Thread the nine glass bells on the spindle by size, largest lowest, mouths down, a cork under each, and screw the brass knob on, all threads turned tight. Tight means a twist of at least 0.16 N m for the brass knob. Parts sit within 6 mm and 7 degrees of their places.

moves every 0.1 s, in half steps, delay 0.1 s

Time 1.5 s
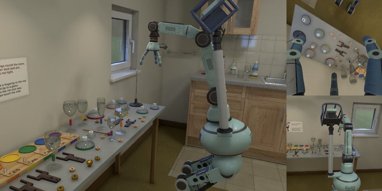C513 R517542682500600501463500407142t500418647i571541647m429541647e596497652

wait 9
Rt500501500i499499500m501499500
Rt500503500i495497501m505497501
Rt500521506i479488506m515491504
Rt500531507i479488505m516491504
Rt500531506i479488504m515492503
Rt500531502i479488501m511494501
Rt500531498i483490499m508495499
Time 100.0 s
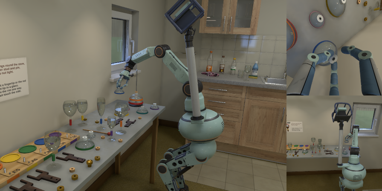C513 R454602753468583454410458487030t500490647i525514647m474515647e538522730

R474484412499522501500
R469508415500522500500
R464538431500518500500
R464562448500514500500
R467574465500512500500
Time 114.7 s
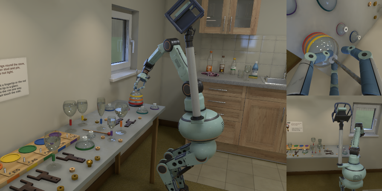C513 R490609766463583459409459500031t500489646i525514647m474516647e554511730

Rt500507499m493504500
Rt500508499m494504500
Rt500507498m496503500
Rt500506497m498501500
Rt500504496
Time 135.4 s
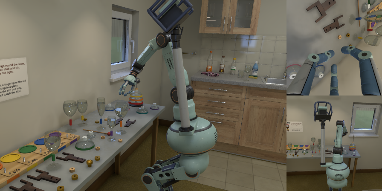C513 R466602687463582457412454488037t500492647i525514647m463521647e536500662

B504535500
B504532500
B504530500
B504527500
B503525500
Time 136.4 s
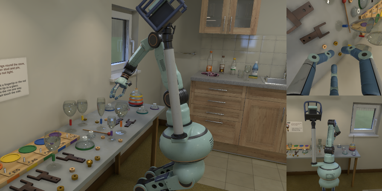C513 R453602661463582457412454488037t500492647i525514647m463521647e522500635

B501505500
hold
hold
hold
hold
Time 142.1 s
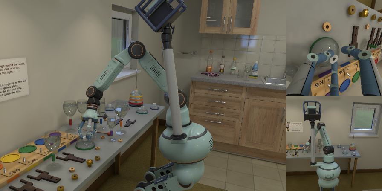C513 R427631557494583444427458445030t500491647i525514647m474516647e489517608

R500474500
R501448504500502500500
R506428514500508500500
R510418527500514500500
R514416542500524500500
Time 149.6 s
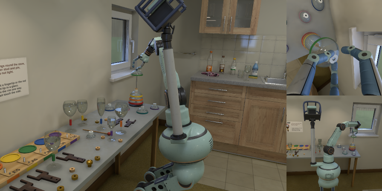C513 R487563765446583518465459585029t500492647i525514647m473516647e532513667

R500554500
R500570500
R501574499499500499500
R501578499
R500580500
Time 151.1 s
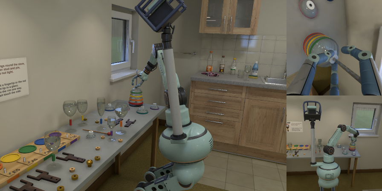C513 R487602765447583517465460585029t500492647i525514647m473516647e529519673

Rt500501499m493504500
hold
Rt500501498m493504500
Rm493504500
Rt500502498
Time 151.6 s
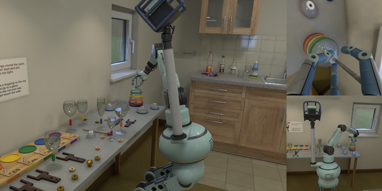C513 R487602765447583517465460585034t500492646i525514647m467520647e529519673

Rt500501500m498501500
Rt500501501
Rt500503501
hold
Rt500502501
Rt500500501
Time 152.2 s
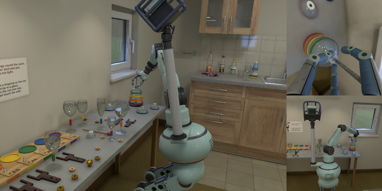C513 R487601764447583517465460585036t500493647i525514647m464522647e529519673

Rt500499499
R503498497t500497498
R516486484t500497498
R531472466t500498498
R538462445499496499500t500501500
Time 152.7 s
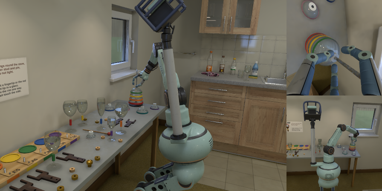C513 R490599762447583517465460585038t500490646i525514647m464522647e530518672

R534460432499492496500m499500500
R514470418497484492500
R493484402496476487500t500501501
R480492395496472484500
R476494397496472484500
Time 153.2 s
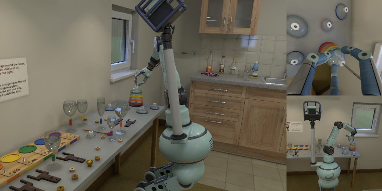C513 R494592740451587509451464580037t500492647i525514647m463521647e531506656

R478492397496470484500
R478492397497468486500
R480494395500468486500
R480494395500468486500
R481492394499466487500
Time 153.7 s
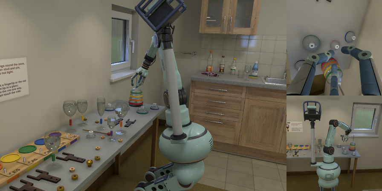C513 R488591712462593497427473563037t500492647i525514647m463521647e530499639

R483492395500466489500
R484492397501466490500
R486492395501466490500
R486492395501466490500
R487492397501466493500
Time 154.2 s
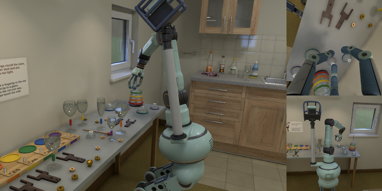C513 R484589684475596489409480537037t500492647i525514647m463521647e533495621

R490492397501464496500
R490490397501464496500
R490490397503464494500
R491490395501464496500
R493490397501464496500
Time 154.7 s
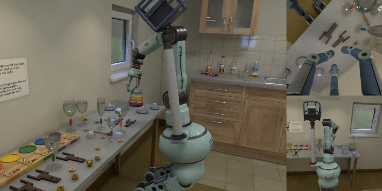C513 R482587656484598485401485504037t500492647i525514647m463521647e545493607

R491492395501464496500
R490492397503464497500
R487494397503464497500
R486496395501464499500
R484498397501464499500
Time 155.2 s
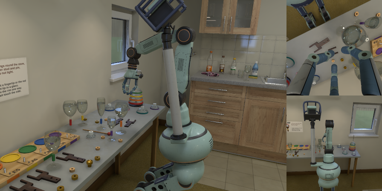C513 R479585628493599485405489471037t500492647i525514647m463521647e559493608

R483500398503464497500
R480504398503466497500
R478506397501466499500
R477508398501466499500
R474512398503466500500
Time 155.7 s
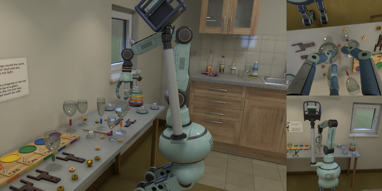C513 R475585600499599488419492442037t500492647i525514647m463521647e557493620

R471514398501468501500
R470516400501470501500
R469518401503470500500
R466522401503470500500
R464526403500470500500
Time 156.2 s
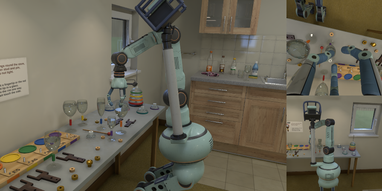C513 R467589574502600493440495420037t500492647i525514647m463521647e538494620

R464528405501472501500
R463530407501474501500
R460532407501474501500
R457534410500474503500
R457538412500474503500
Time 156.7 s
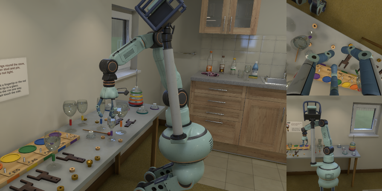C513 R457597549503600496463498407037t500492647i525514647m463521647e518499605

R456540414501476501500
R453542414501476501500
R453544414500478503500
R453546420500480503500
R452548421500478503500
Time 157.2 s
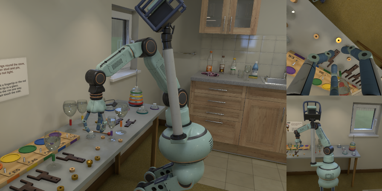C513 R445608526503600499484499401037t500492647i525514647m463521647e502511586

R447552422500480503500
R446554424500482503500
R446554427500482503500
R446554429499482504500
R455546444499486504500
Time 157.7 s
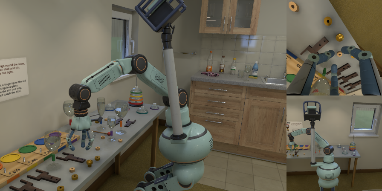C513 R432622505501600500502500400037t500492647i525514647m463521647e489532567

R466536458500490503500
R482518479
hold
hold
hold
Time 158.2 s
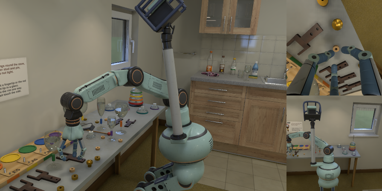C513 R426628498500600501508501400037t500492647i525514647m463521647e485547558

R504524496
R508548491
R508556491
R507550496
R503536497
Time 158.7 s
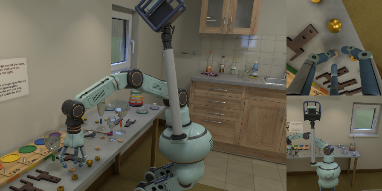C513 R427637496500600500508500400037t500492647i525514647m463521647e485550557

R500526500
R500514500
hold
R500500500
hold
Rm506496500
hold
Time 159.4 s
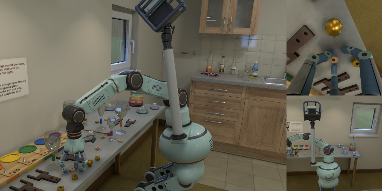C513 R427642496500600500508500400037t500492647i525514647m463521647e484552556

Rm506497500
Rm506497500
Rm506497500
Rm506496500
Rm505497499
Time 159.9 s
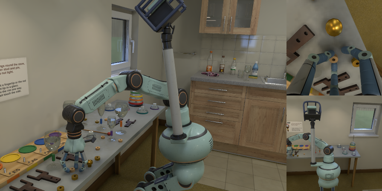C513 R427642496500600500508500400031t500492647i525514647m471517647e484552556

Rt500500499m507495498
Rm508495497
Rt500502498m508494497
Rt500504497
Rt500506497m506494498
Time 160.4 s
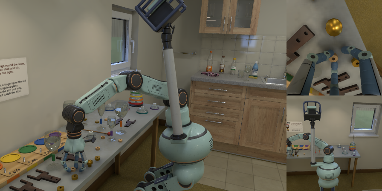C513 R427642496500600500508500400029t500490647i525514647m476515646e484552556

Rt500508498m505494498
R500496500
R500474500
R501450504500502500500
R507436524500510500500
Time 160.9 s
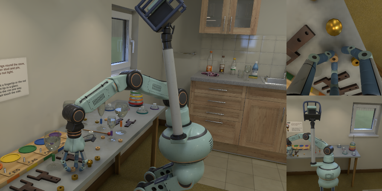C513 R427639496500600500508500400028t500493647i525514647m474516647e484551556

R511434545500518500500
R517440568499524499500
R523450582500530497500
R524454589501534499500
R524456592501536499500
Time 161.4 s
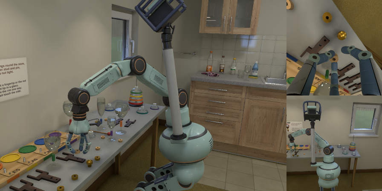C513 R431624510500600499490499400028t500493647i525514647m474516647e489532568

R526458590501534499500
R523460590501534499500
R523460590501534499500
R521458592501534499500
R521458592501534499500
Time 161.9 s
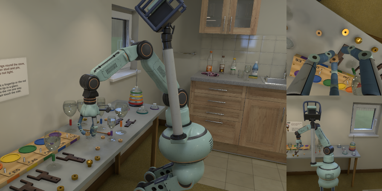C513 R438612535500600499459499409028t500493647i525514647m474515647e497514587

R521460592501534499500
R521462592501536499500
R520462590501536499500
R520462593501536499500
R520464593503534497500
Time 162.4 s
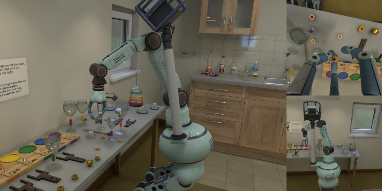C513 R444602559500600499432499427028t500493647i525514647m474515647e510503603

R520464593503534497500
R519464595501534499500
R519464595500534500500
R517466596501536499500
R519468595501536499500
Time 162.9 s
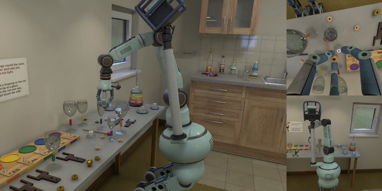C513 R449592585501600499412500453028t500493647i525514647m474515647e524497615

R517468596501536499500
R517468596501534499500
R517468596501534499500
R516468598503534500500
R516468598503534500500
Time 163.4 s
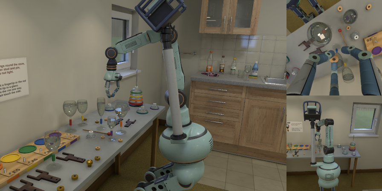C513 R454583611501600498401501484028t500493647i525514647m474515647e536494618

R514468599501536499500
R516470598501536499500
R514470596501534499500
R516468600503534500500
R514468599503534500500
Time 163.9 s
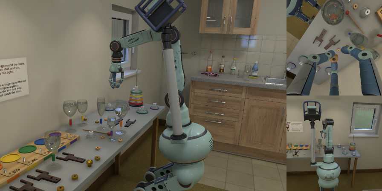C513 R459575637501600498401501517028t500493647i525514647m474515647e540493617

R514468602501534499500
R514470602501534499500
R514470602501534499500
R514470602501534499500
R513470600501534499500
